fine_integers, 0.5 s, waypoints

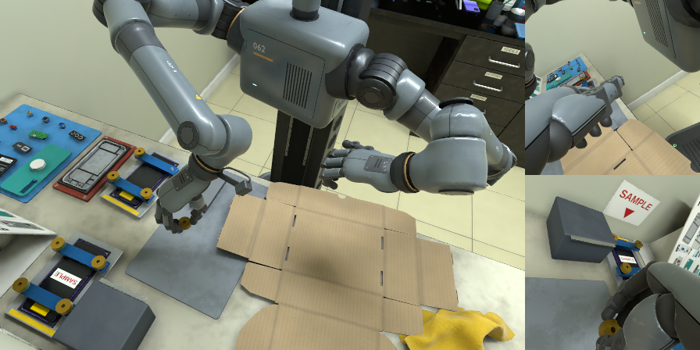R 534 39 920, 0 0 -100, 86 -51 0, 16, tips 17 31 123, 25 62 124, 6 65 124, -13 42 57. L 296 288 1003, -20 -12 -97, -12 99 -9, 0, tips 67 -95 79, 27 -81 105, 6 -85 111, -16 -79 106. Camera 755 349 1516, -55 -33 -77, -57 82 5
53365,3905,91960,-27260,-15590,5,1621,1657,3077,12347,2490,6223,12422,560,6473,12450,-1346,4187,5685,29641,28793,100294,1559,-29261,1550,0,6716,-9476,7946,2725,-8113,10483,560,-8473,11119,-1577,-7894,10593

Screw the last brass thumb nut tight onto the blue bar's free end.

45889,-6721,91963,-21215,-23076,190,155,1914,5508,11495,2395,5126,12069,560,5125,11903,-1329,4147,5688,29623,28757,100319,1556,-29269,1513,0,6663,-9510,7934,2768,-8067,10520,560,-8486,11123,-1577,-7900,10520
